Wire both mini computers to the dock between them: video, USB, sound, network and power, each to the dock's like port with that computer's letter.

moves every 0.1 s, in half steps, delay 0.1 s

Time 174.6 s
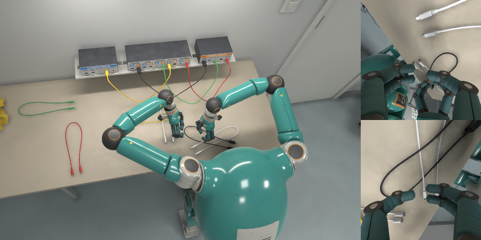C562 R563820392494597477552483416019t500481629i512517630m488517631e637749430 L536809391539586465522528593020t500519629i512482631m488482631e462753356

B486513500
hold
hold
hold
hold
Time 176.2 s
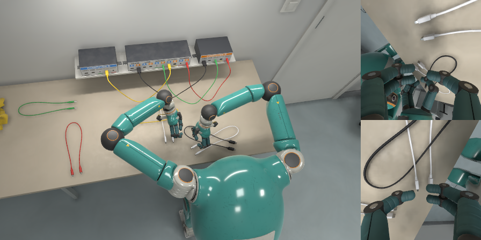C562 R559820384494597477552483416019t500481629i512517630m488517631e632749423 L537811398538585465522528593020t500519629i512482631m488482631e464758363

L525510556
L515506536
L507504516
L503500505
hold
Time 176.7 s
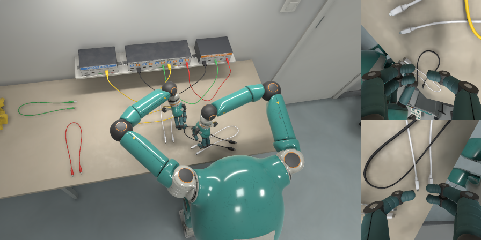C562 R559820384494597477552483416019t500481629i512517630m488517631e632749423 L541812407538586465522528593020t500519629i512482631m488482631e469760371

L500500500
R500502500
R498512500
R496526501502498500500
R494542501
R494550501
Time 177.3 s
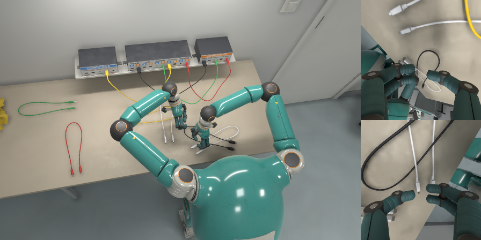C562 R558824384494597477553484417019t500481629i512517630m488517631e632751423 L541813407538586466522528594020t500519629i512482631m488482631e469760371

R498546502
R500536500
R500524498
R500514500
R500506500
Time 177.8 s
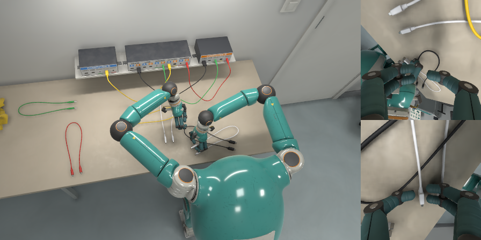C562 R558834384494597478553484417019t500481629i512517630m488517631e630757423 L541813407538586466522528594020t500519629i512482631m488482631e469760370

hold
Rt500500501m500500499
hold
Rt500504501i500496500m500495500
R500500500t500505500i500495500m500495500
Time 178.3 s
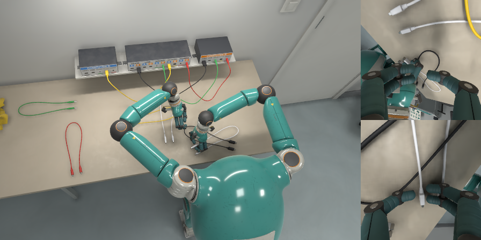C562 R558834384494597478553484416017t500482629i512517631m488517630e630757423 L541813407538586466522528594020t500519629i512482631m488482631e469760370

R500498500i500495500m500495500
Rt500504500i500495500m500495500
Rt500503500i500495500m500495500
Rt500503500i500495500m500495500
Rt500499500i500495500m500500499
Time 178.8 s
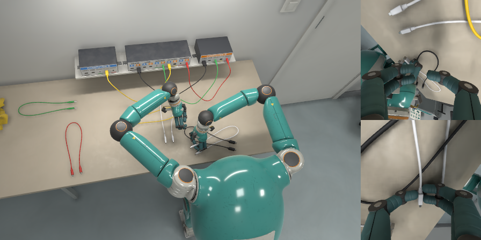C562 R558833384494597478553484417006t500487630i512510631m488510631e630757423 L541813407538586466522528594020t500519629i512482631m488482631e469760370

Rt500504497i500496498m500496498
Rt500515490i500489493m500488493
Rt500523483i500483488m500481488
Rt500524480i500481486m500479486
Rt500524480
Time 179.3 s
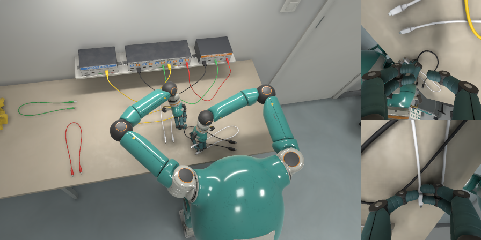C562 R558833384494597478553484417002t500489629i512507629m488509630e630757423 L541813407538586466522528594020t500519629i512482631m488482631e469760370

Ri500481487
Rm500478486
Rt500524479m500478485
hold
R502494500
R505490505500502502500
R515488515500508502500
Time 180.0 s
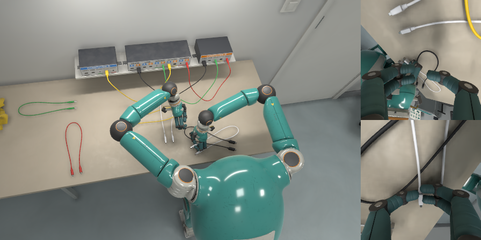C562 R558832385493597478552484416002t500489630i512507630m488509631e631757424 L541813407538586466522528594020t500519629i512482631m488482631e469760370

R526492524500514500500
R534496532500520500500
R536500534500520500500
R534502534500520498500
R530502531500518498500
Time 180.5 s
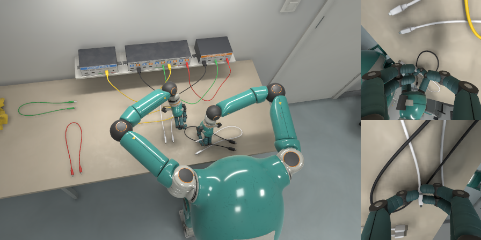C562 R566831393490597479538484409002t500489630i512507630m488509631e643755425 L541813407539586466522528594020t500519629i512482631m488482631e469760370

R523506525500514500500
R517510518500510500500
R510510510
R505508505500502500500
hold
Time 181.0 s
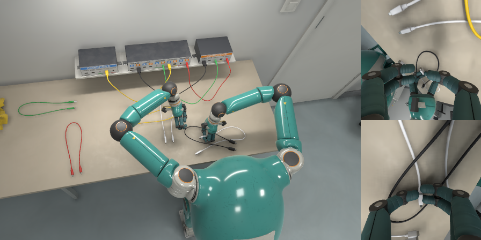C562 R570833397488597480530484406002t500489630i512507630m488509631e649756425 L541813407538586466522528594020t500519629i512482631m488482631e469760370

hold
Rm500478485
Rt500518486i500487491m500485490
Rt500504495i500500498m500498497
Rt500494500i500510501m500508500
Rt500492500i500512501m500510500
Rt500491501i500511501m500510500
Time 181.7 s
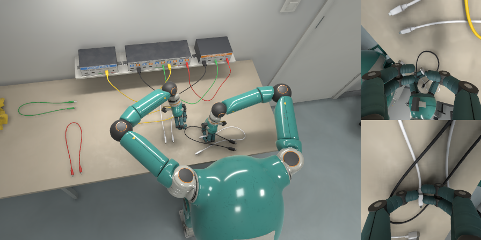C562 R570833397488597480530484406005t500487629i512509629m488511630e649756425 L541813407538586466522528594020t500519629i512482631m488482631e469760370

Rt500496500i500505500m500504500
Rt500499500i500501500
Rt500501500i500499500
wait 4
R500496500
R500490500 L502500500
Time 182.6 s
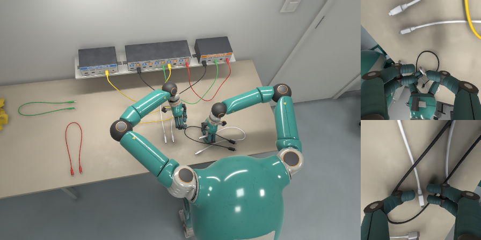C562 R570833397488597480530484406020t500481629i512518630m488518630e649756425 L541813407538586466522528594020t500519629i512482631m488482631e469760370

R500476500e505476497 L509500498
R502458500e507466495 L519500496502500500500
R504442501502498500500e509464496 L537500491502498500500
R512438502504492501500 L552502486502496502500e514504519
R529448510512478502500 L560498486502496502500e520492523
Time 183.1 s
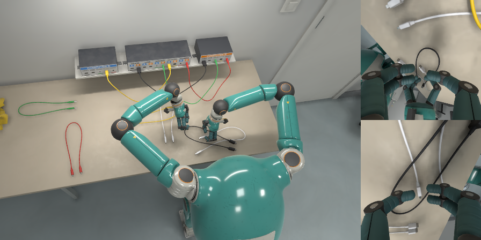C562 R571825397488597480531485406020t500481629i512518630m488518630e650750424 L546813406538586466521527594020t500519629i512482631m488482631e470760372

R548472514520464502500 L562500487502496500500
R567494522522452501500 L563506485500496498500
R579504533521444496500 L563506485
R585506542519442490500 L562506487501498496500
R588504549515440485500 L562508487501498494500
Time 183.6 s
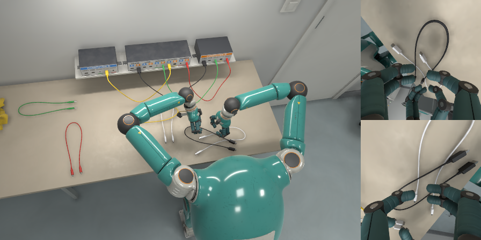C562 R585818403492599493562500422020t500481629i512518630m488518630e663745422 L562813402539587469518526595020t500519629i512482631m488482631e477760379

R582500548508438483500e555494483 L560510486501498494500
R576496549501438484500e547492481 L558512486499500494500
R568494547497438485500 L560512486499502494500
R563492540493436484500 L561510484499502496500
R554490534491436486500 L561508484
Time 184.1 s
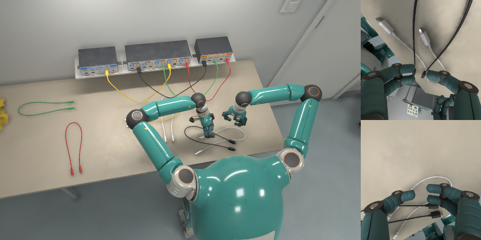C562 R608818417507600499595493469020t500481629i512518630m488518630e678744417 L579816398544584469519525595020t500519629i512482631m488482631e485764386

R548488526488438487500 L562508487498502498500
R541488521486438487500e509492494 L563508485498504500500
R536488516484438488500 L563506485499504504500
R530486511482438490500 L560502486499504506500
R527488506480440490500 L556500487499504506500
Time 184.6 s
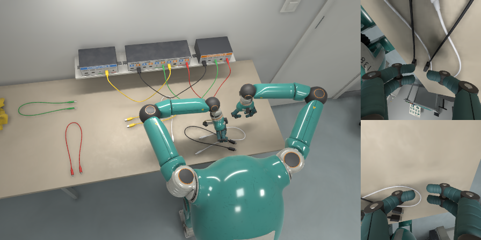C562 R621814424521598496594481528020t500481629i512518630m488518630e682743415 L597818393542584467522526594020t500519629i512482631m488482631e499765394

R522488503478440489500 L541500490499502504500
R517486497478440489500 L524500493502500502500
R515486495475442491500 L511500496502500502500
R516486493475442491500e487492503
R514486493475442491500
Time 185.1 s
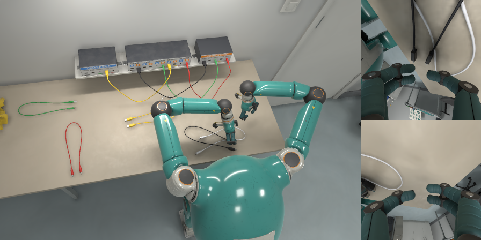C562 R628810424535593490557487581020t500481629i512518630m488518630e680744416 L606819391538586466522527594020t500519629i512482631m488482631e510764398

R512486492475448493500e485490503
R508492491481462494500e490484500
R505494495489476496500e492488500 Le500494500
R502496498494488499500
hold
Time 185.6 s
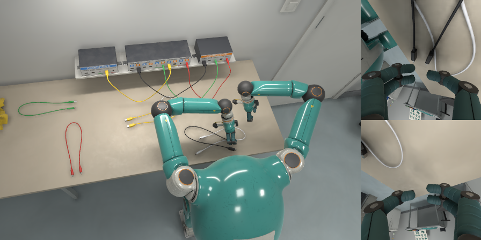C562 R630808422544589490524499597020t500481629i512518630m488518630e678741416 L606819391538586466522527594020t500519629i512482631m488482631e510764398

R500502500
hold
L500502502498502500500
L499512504498508500500
L501522506500516500500
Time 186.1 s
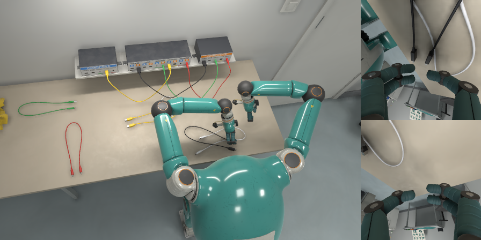C562 R630808422544589490523500597020t500481629i512518630m488518630e678741416 L606819391538586465524528593020t500519629i512482631m488482631e510764398

L500536510500522500500
L500544510500524500500
L501544506500516500500
L500538502
L500526500
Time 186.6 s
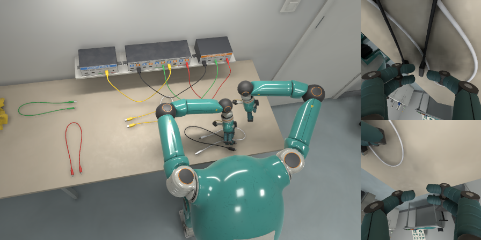C562 R630808422544589490523500597020t500481629i512518630m488518630e678741416 L606829393531585459539528588020t500519629i512482631m488482631e515771399

L500514500
hold
hold
L502502498
hold
L502502498498500500500
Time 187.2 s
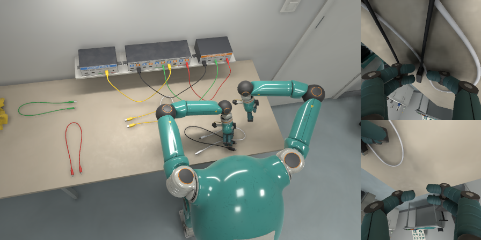C562 R630808422544589490523500597020t500481629i512518630m488518630e678741416 L606832393532586459539528588020t500519629i512482631m488482631e515773399

hold
hold
L500500498t500495501i500504500m500504500
Lt500494501i500505500m500505500
L500498498t500495500i500505500m500505500
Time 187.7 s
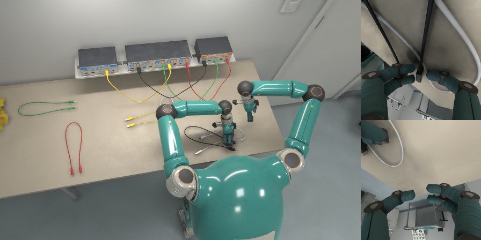C562 R630808422544589490523500597020t500481629i512518630m488518630e678741416 L606832393532585459539528588018t500518629i512482631m488483631e515773399

Lt500496500i500505500m500505500
Li500505500m500505500
Lt500502500i500505500m500505500
Lt500496497i500504498m500504498
Lt500485490i500512493m500512493
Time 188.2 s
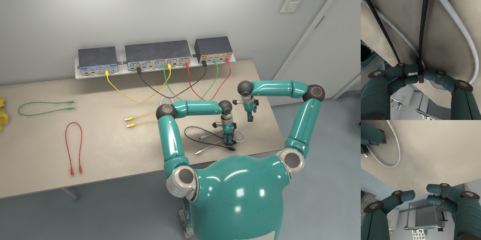C562 R630808422544589490523500597020t500481629i512518630m488518630e678741416 L606831393532585459539528588008t500514630i512489631m488490631e515773399

Lt500477482i500518487m500518487
Lt500476480i500521485m500520485
Lt500476480
Lm500521486
Lt500476480
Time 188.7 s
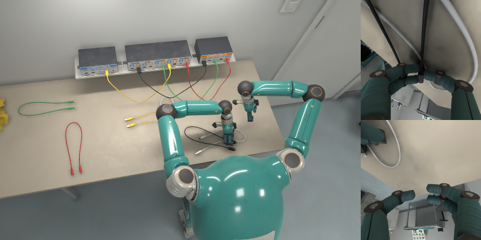C562 R630808422544589490523500597020t500481629i512518630m488518630e678741416 L606831393532585459539528588005t500512629i512490631m488490631e515773399

hold
hold
L500496500
L500492500
L500484500
L500474500
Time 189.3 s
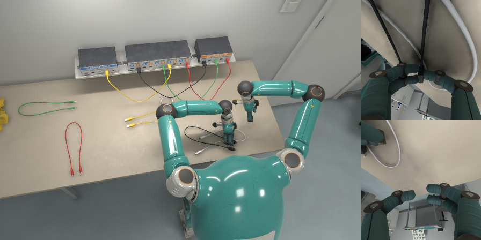C562 R630808422544589490523500597020t500481629i512518630m488518630e678741416 L606830393532585458539528588005t500512629i512490631m488490631e515772399

L500464502
L497458504
L492458511
L485462521502500500500
L472468535
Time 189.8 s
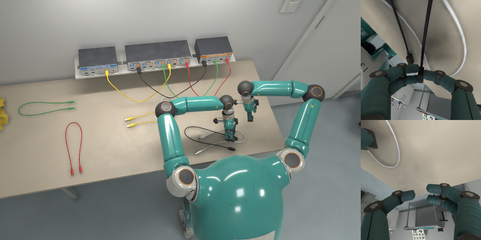C562 R630808422544589490523500597020t500481629i512518630m488518630e678741416 L605819395532586459539528588005t500512629i512490631m488490631e514766399

L464476546500500502500
L461478549
R500500498 L461480551
R497502485 L461480551
R491504467 L463482547500500498500
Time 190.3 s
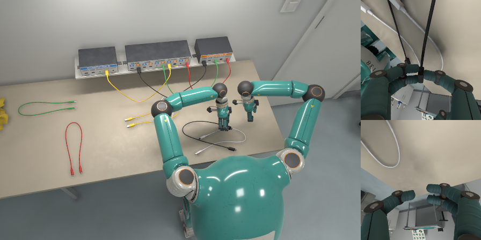C562 R630808421544589490523500597020t500481629i512518630m488518630e678741416 L594813408531586459538528588005t500512629i512490631m488490631e509763398

R484508439 L472486535
R479512416e476496507 L481492521
R473516406e465492511 L492496511
R465518403500502500500e445498517 L497500504500500500500
R456520407498504500500e428500520
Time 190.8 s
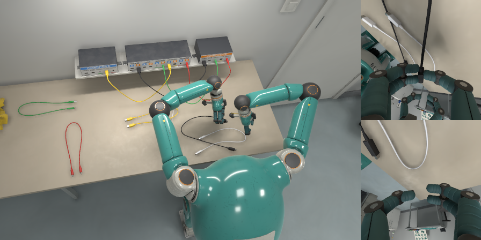C562 R625811402544589490523499597020t500481629i512518630m488518630e673740417 L590811414532585459539528588005t500512629i512490631m488490631e508762398

R446522417e414504521
R434526437
R427526456500502500500
R440520475
R459514489500502502500
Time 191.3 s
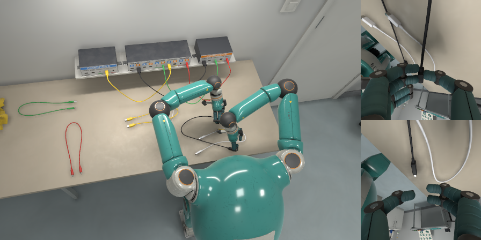C562 R607818383545589489525499597020t500481629i512518630m488518630e645744423 L590811414532585459539528588005t500512629i512490631m488490631e508763398

R480508498
hold
hold
hold
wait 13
R498512498
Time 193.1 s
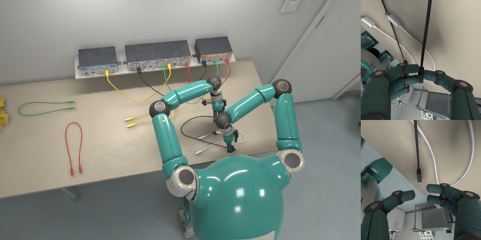C562 R604819383544589488526500597020t500481629i512518630m488518630e643745423 L590811414532585459539528588005t500512629i512490631m488490631e508763398

R498528498
R496544497498498500500
R496550497e479530502
R498548498
R498540500
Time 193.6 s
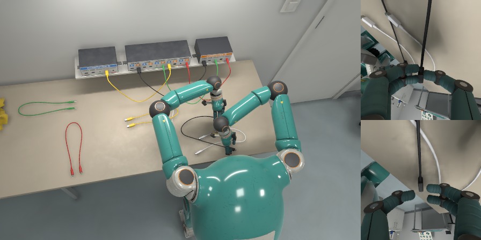C562 R604828382544589488524501597020t500481629i512518630m488518630e640751424 L590811414532585459539528588005t500512629i512490631m488490631e508762398

R498528500
R500514502
R500506500
R500504500i500501502
hold
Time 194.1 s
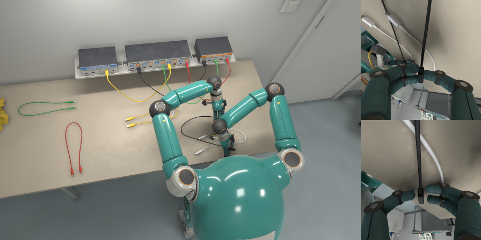C562 R604833382544589488525500597019t500481629i512517629m488518630e639754425 L590811414532585459539528588005t500512629i512490631m488490631e508762398

Ri500501503
Ri500502503
hold
Ri500502504
Ri500503504
hold
Ri500503504
hold
Ri500504504
Ri500504505
hold
Ri500505505
hold
hold
hold
Ri500506505
hold
hold
hold
Ri500507505
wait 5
Rt500501500i500506505
R500500500t500505500i500497502m500496500
R500496500i500496501
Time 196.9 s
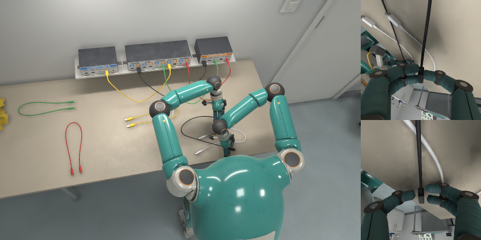C562 R604833382544589489525500597019t500482629i512517630m488518630e639754424 L590811414532585459539528588005t500512630i512490631m488490631e508762398

R502496500t500504500i500494499m500496500
Rt500503500i500494499m500496500
Rt500503500i500494499m500496500
Rt500503500i500495500m500496500
Rt500499500i500499500m500500501
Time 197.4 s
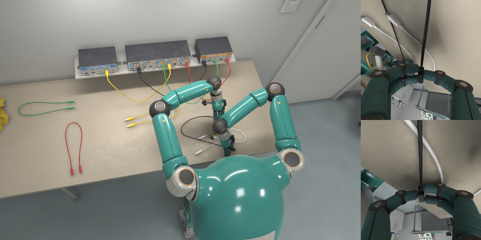C562 R604832382544589488525501597008t500487630i512511631m488513630e639753424 L590811414532585459539528588005t500512630i512490631m488490631e508762398

Rt500508494i500492495m500493496
Rt500517487i500485490m500486491
Rt500523481i500480485m500481486
Rm500483488
Rt500524481i500478485m500481488
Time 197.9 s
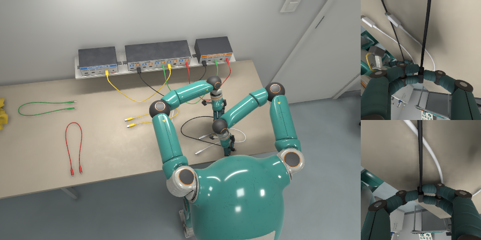C562 R604832382544589488525501597005t500488629i512510631m488511630e639753424 L590811414532585459539528588005t500512630i512490631m488490631e508762398

hold
hold
Rt500523480i500477484
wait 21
Ri500477482
hold
hold
hold
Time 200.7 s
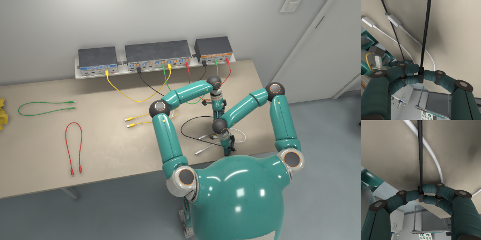C562 R604832382544589488525501597005t500489630i512510631m488511630e639753424 L590811414532585459539528588005t500512630i512490631m488490631e508762398

Re505528503
Re511552506
Re515556505
Re516572503
R502498500500500498500e512550502 L496496501
